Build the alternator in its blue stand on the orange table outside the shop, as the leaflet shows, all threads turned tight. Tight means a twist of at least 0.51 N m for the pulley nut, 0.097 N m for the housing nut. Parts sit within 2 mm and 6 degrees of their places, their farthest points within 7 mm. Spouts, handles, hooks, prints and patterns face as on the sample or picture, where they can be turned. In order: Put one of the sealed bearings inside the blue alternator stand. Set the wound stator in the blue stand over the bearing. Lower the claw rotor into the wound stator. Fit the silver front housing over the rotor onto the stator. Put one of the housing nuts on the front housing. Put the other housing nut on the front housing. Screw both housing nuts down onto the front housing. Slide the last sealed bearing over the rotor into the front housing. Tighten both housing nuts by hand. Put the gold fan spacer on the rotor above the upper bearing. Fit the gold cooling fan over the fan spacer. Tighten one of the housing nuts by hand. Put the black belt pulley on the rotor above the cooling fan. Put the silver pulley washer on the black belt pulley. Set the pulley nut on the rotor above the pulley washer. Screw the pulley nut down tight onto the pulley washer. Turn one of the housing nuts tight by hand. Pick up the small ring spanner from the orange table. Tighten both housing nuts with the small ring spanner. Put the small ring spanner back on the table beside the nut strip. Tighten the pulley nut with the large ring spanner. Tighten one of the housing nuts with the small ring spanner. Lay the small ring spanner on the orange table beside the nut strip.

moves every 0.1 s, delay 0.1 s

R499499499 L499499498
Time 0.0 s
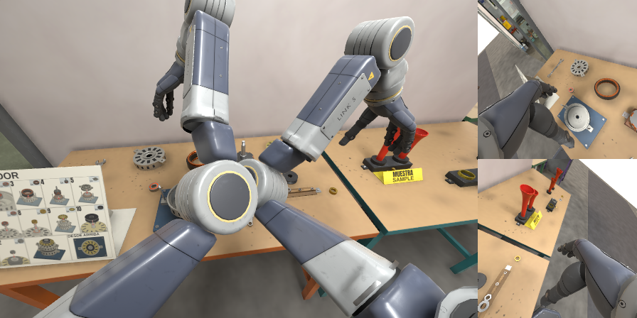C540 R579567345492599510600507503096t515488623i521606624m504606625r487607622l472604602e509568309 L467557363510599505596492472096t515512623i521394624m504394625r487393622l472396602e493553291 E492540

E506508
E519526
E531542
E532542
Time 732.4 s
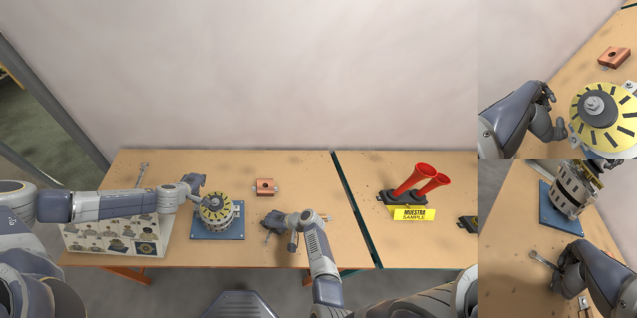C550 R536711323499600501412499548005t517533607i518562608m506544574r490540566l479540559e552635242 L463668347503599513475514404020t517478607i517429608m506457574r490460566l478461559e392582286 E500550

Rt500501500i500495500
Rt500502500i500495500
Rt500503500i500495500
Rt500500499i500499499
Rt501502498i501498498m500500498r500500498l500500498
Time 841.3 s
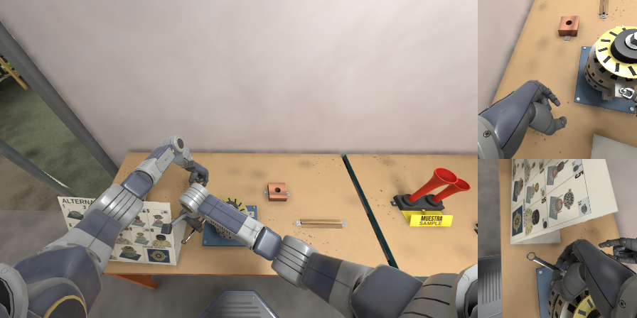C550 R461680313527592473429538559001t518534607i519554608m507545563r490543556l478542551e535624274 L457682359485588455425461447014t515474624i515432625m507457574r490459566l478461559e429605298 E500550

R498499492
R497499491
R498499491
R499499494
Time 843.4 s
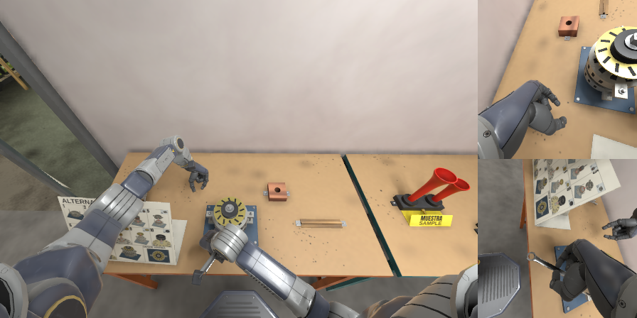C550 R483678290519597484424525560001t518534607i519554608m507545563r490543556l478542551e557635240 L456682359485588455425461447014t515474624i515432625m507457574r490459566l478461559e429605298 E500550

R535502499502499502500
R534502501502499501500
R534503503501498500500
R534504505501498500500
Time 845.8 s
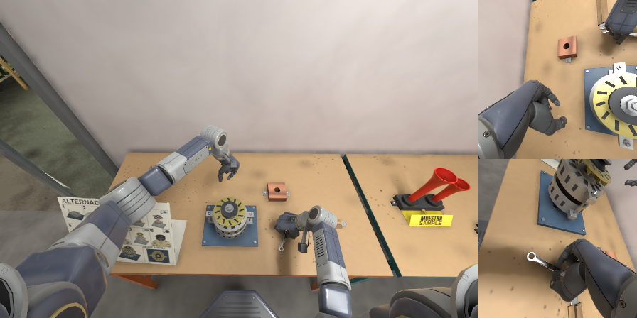C550 R550706317515598491415518549001t518534607i519554608m507545563r490543556l478542551e552635238 L486667362466591477425459448014t515474624i515432625m507457574r490459566l478461559e435603301 E500550

R499505498
hold
hold
hold
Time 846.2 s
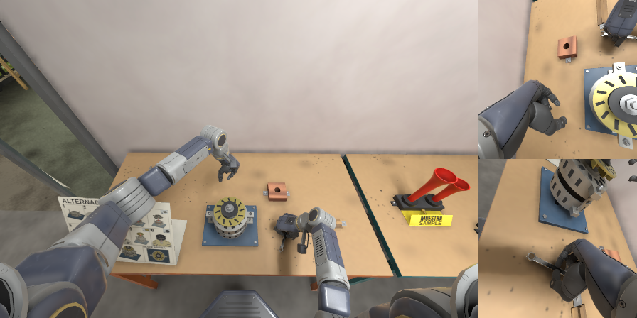C550 R550708317515598491415518549001t518535606i519556609m507545563r490543556l478542551e552635239 L486667362466591477425459448014t515474624i515432625m507457574r490459566l478461559e435603301 E500550

Ri500495496
hold
R499499500
hold
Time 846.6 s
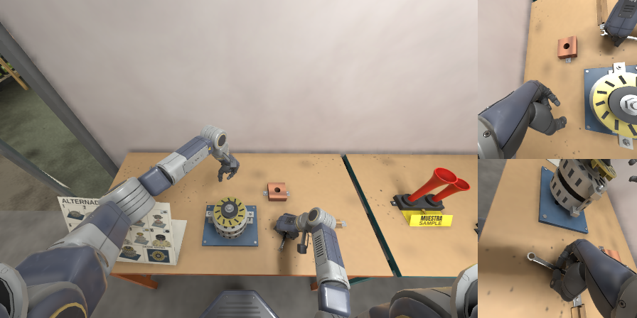C550 R550708317515598491415518549001t517535606i518556609m507545563r490543556l478542551e552635239 L486667362466591477425459448014t515474624i515432625m507457574r490459566l478461559e435603301 E500550

hold
Rt501506497i501494497
hold
R500500499
R500502499
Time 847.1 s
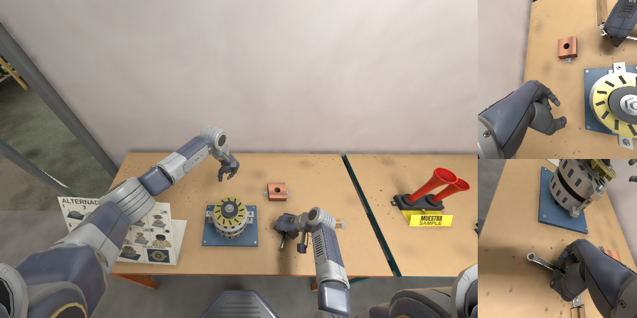C550 R550708317515598491415518549001t517535606i518556609m507545563r490543556l478542551e552635239 L486667362466591477425459448014t515474624i515432625m507457574r490459566l478461559e435603301 E500550

R500504499
R499504499
R499502499
hold
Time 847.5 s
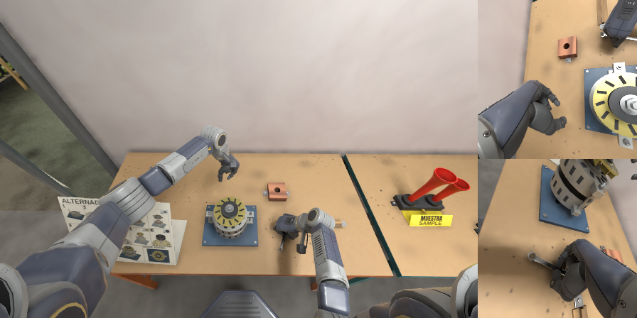C550 R550710317515598491415518549001t517535606i518556609m507545563r490543556l478542551e552635239 L486667362466591477425459448014t515474624i515432625m507457574r490459566l478461559e435603301 E500550

R500500499
hold
hold
Rt501503499i501497499 Lt500509500i500491500
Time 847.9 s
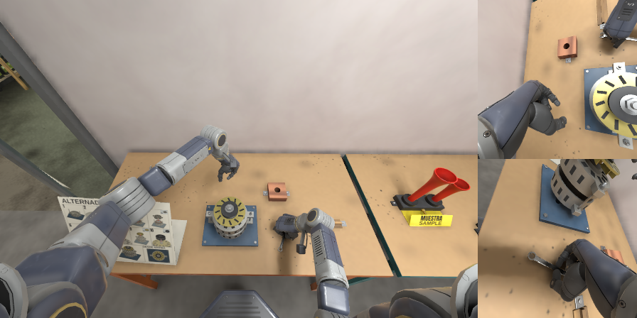C550 R550710317515598491415518549001t517535606i518556608m507545563r490543556l478542551e552635239 L486667362466591477425459448014t515474624i515432625m507457574r490459566l478461559e435603301 E500550

Rt500500499i500499500 Lt500517500i500483500
Rt500498500i500502500 Lt500520500i500481500
Rt500497500i499503500
Rt500496500i499505500
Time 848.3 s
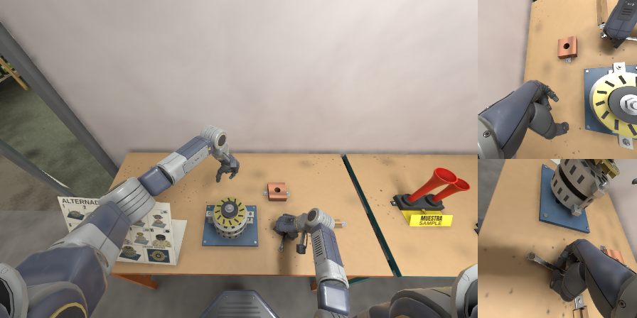C550 R550710317515598491415518549002t517534606i519556608m507545563r490543556l478542551e552635239 L486667362466591477425459448037t515489624i515416626m506457574r490459566l478461559e435603301 E500550

R500499499t500493500i499511500m500499503r500499502l500499501 L499497498i500498500
R500495499t499487501i498520499m500499506r500500504l501498504 L497488498
R500488499t498488502i497523498m500500506r500499504l500499503 L494477499
R500477499t498492500i499511499m500500506r500497504l501498505 L491467500
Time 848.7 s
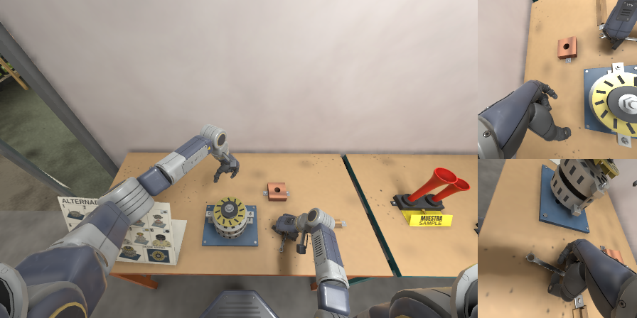C550 R550709317515598491415518549016t517525607i517569608m507544566r490542558l478541553e552635239 L486665362466591477425459449047t515496624i515411626m506457574r490459566l478461559e434603301 E500550

R501468498i500501500m500499505r500498504l500500503 L486463500
R505464496502502502500t500499499i500496501m500499504r500498503l500500503 L476465501501502499500e483494499
R510464494504505505500r500500502l500500502 L466470504502505497500
R515466490506508508500r500500502 L459477505503507495500
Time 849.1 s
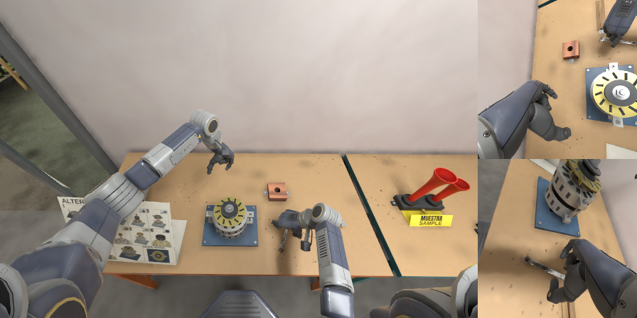C550 R551697317514599493415516550029t515517607i516578607m507543573r490540563l478540557e552635236 L479650362467592478424460449047t515496624i515411626m506457574r490459566l478461559e428600302 E500550

R519468488509511510500 L457483506503507495500
R521469487510512511500r500501502l501499501 L465488505502505496500
R522469487510512512500 L476491503501503498500
R524470487511512512500 L489495501501502499500
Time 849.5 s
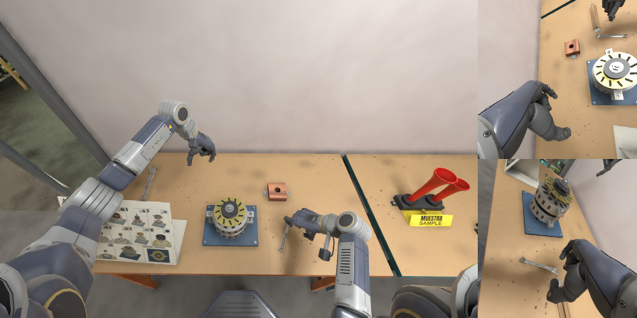C550 R558683313500600504422498563028t516517607i516577608m507543574r490540565l478539559e551633227 L463642366472595485417468455047t515496624i515411626m506457574r490459566l478461559e418599298 E500550

R524470487511512511500m500500501
R523470487510512511500 L501500499
R521471487509511511500
R516477489508509509500
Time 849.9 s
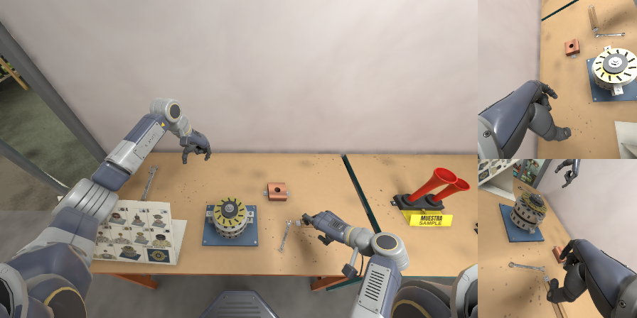C550 R567669308486597521437475573028t516517607i516577608m507543574r490540566l479539559e547632221 L460641366472595486416469456047t515496624i515411626m506457574r490459566l478461559e416598297 E500550

R511484492506506506500
R506492495503503503500
hold
hold
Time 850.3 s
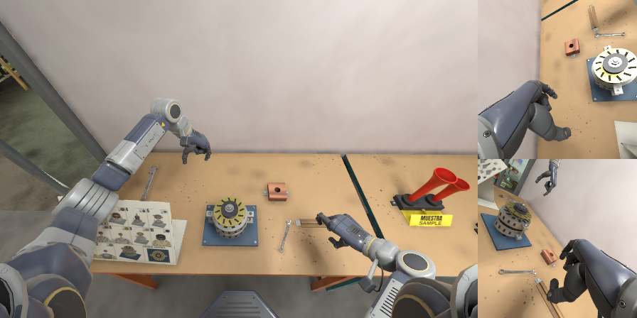C550 R572662305479593531447462576028t516517607i516577608m507543575r490540566l479539559e544631221 L460641366472595486416469456047t515496624i515411626m506457574r490459566l478461559e417598298 E500550

R500500500
hold
hold
hold
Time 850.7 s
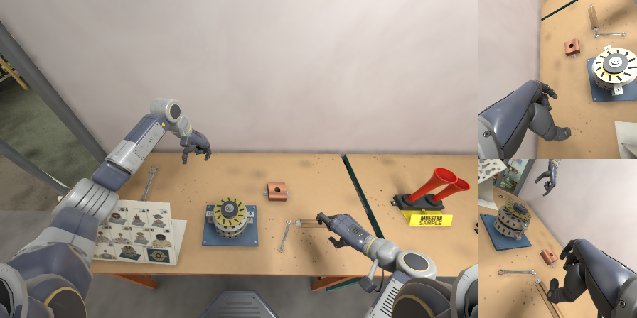C550 R572662306479593531447463576028t516517607i516577608m507543575r490540566l479539559e544631221 L460641366472595486416469456047t515496624i515411626m506457574r490459566l478461559e416598297 E500550

hold
hold
hold
hold
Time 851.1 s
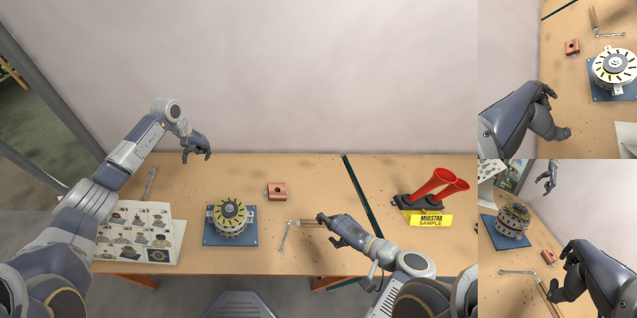C550 R572662306479593531447463576028t516517607i516577608m507543575r490540566l479539559e544631221 L460641366472595486416469456047t515496624i515411626m506457574r490459566l478461559e416598297 E500550

hold
hold
hold
hold
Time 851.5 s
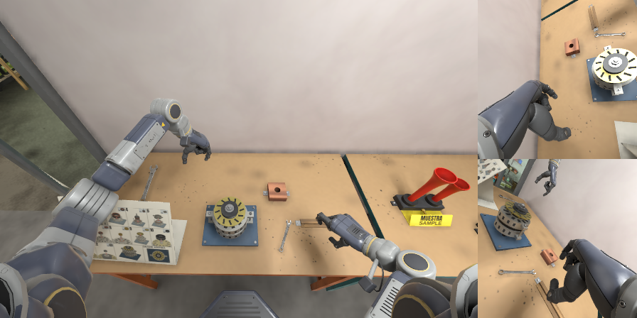C550 R572662306479593531447463576028t516517607i516577608m507543575r490540566l479539559e544631221 L460641366472595486416469456047t515496624i515411626m506457574r490459566l478461559e416598297 E500550

done
